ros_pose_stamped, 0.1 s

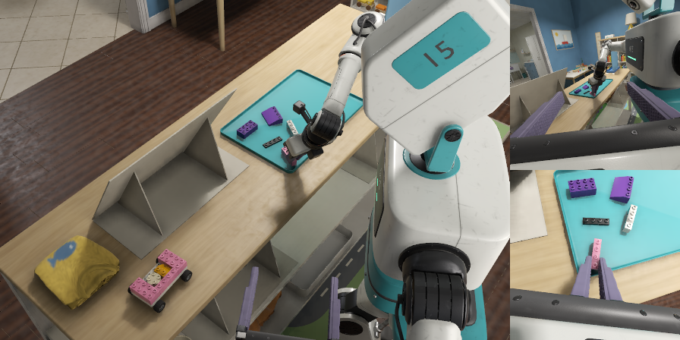R 350 -343 35, 31 -39 -87, -77 -63 0, 14. L 281 225 303, 5 -100 -7, -100 -5 0, 128. Base. Camera 257 709 1099, 13 -67 -73, -98 -20 0
right_pose: {position: {x: 0.3500, y: -0.3427, z: 0.0353}, orientation: {x: 0.873, y: -0.414, z: 0.232, w: 0.111}}
right_gripper: {position: 0.0144}
left_pose: {position: {x: 0.2812, y: 0.2247, z: 0.3030}, orientation: {x: 0.530, y: -0.504, z: 0.493, w: 0.471}}
left_gripper: {position: 0.1280}
base: {forward: 0.0000, left: 0.0000, turn_left: 0.000}

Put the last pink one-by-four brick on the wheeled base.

right_pose: {position: {x: 0.3641, y: -0.3376, z: 0.0661}, orientation: {x: 0.878, y: -0.403, z: 0.234, w: 0.108}}
right_gripper: {position: 0.0004}
left_pose: {position: {x: 0.2811, y: 0.2248, z: 0.3030}, orientation: {x: 0.530, y: -0.504, z: 0.493, w: 0.472}}
